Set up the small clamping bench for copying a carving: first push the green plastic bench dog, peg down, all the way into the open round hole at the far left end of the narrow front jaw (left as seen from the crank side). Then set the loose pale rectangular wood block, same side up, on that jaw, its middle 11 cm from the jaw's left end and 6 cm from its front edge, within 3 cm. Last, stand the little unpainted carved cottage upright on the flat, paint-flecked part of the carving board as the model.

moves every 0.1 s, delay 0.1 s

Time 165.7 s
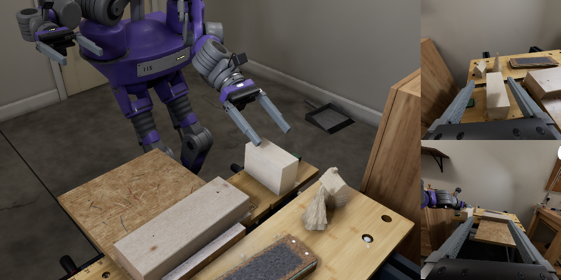C536 R425586452571507430430493429080e409504528 L533615414554534423419497441076e492537544

L521492494487508494500
L521492494489512496486
L523494494492515498500
L523495493496516499500
L520497493498513500500
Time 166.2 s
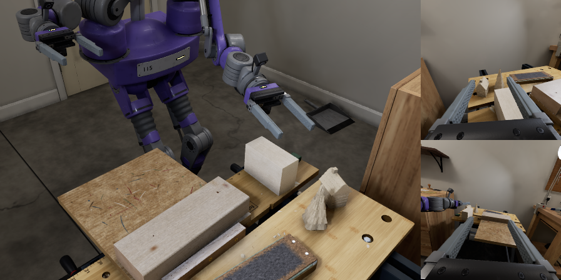C536 R425586452571507430430493429080e409504528 L544611411541515410410493457066e500541544

L515499494500510501500
L512500495502509501500
L512501494503509501500
L513503493507509501500
L513507492513507501500
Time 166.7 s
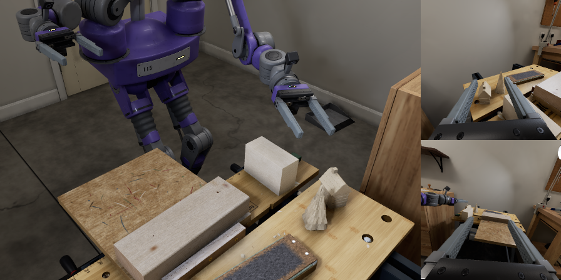C536 R425586452571507430430493429080e409504528 L553611407520517404403492478062e509544546

L511510493516504501500
L509511494517501500500
L508512494517499500500
L506512494515497500500
L505512493510497499500
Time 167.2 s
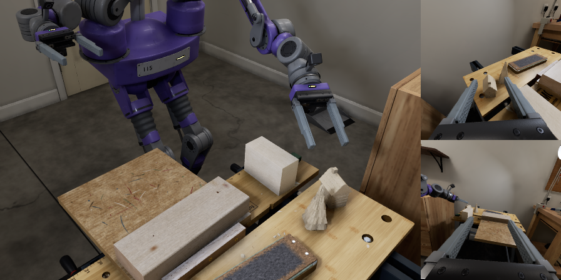C536 R425586452571507430430493429080e409504528 L558616404515543411402497481062e510546545

L503510494506498499500
L501505497
L500501499
hold
hold
